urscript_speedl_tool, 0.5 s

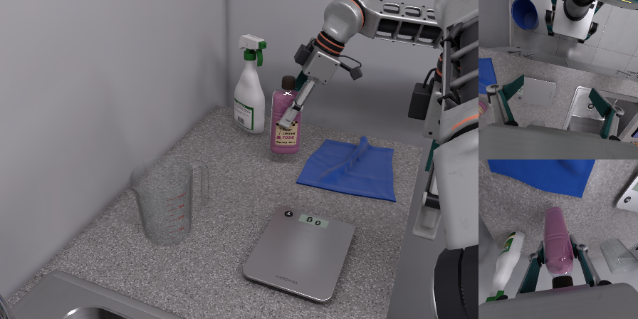R 112 517 992, -45 89 0, 0 0 -100, 51. L 260 397 504, 0 100 0, -40 0 -92, 144. Camera 660, 0 55 84, 100 0 0

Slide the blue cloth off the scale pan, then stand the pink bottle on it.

speedl(in_tool([-0.005, 0.170, -0.005, -0.14, 0.00, -0.28]), a=5) # right
rq_move(182) # right
speedl(in_tool([0.000, 0.000, 0.000, 0.00, 0.00, 0.00]), a=5) # left
rq_move(0) # left
